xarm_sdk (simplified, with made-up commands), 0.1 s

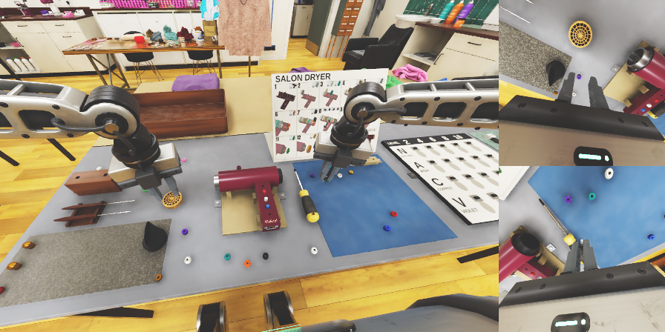R 384 -263 100, 0 -1 -100, -39 -92 0, 8. L 367 154 122, 0 0 -100, 25 -97 0, 27. Base. Head -8 47. Camera 119 -11 456, 68 -9 -73, -13 -99 0
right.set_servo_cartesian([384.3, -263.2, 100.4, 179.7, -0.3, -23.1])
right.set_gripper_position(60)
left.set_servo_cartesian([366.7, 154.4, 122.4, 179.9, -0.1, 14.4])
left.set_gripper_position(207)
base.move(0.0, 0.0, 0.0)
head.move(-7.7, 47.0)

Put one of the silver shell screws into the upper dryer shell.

right.set_servo_cartesian([360.7, -206.6, 105.4, 180.2, -0.2, -15.6])
right.set_gripper_position(2)
left.set_servo_cartesian([366.6, 154.5, 121.9, 179.8, -0.2, 14.3])
base.move(-0.1, 0.0, 0.0)
